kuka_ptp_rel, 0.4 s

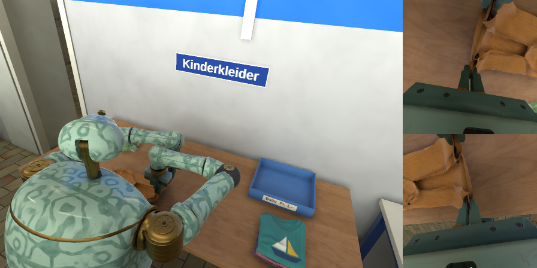R joints 104 19 -91 117 120 -103 127, 402 -11 904, 4 8 -100, 6 -100 -7, 5. L joints 103 6 -90 79 128 -115 -66, 522 -8 902, -2 6 -100, -5 100 6, 5. Torso joints 232. Base. Camera -229 -463 1665, 80 33 -51, 42 -91 6

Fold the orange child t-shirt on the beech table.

R: PTP_REL {A1 6.98, A2 -8.89, A3 0.77, A4 -8.11, A5 9.84, A6 -4.21, A7 2.80}
R: GRIP(3.3)
L: PTP_REL {A1 3.38, A2 8.20, A3 2.75, A4 6.64, A5 5.14, A6 -1.26, A7 -0.52}
L: GRIP(2.6)
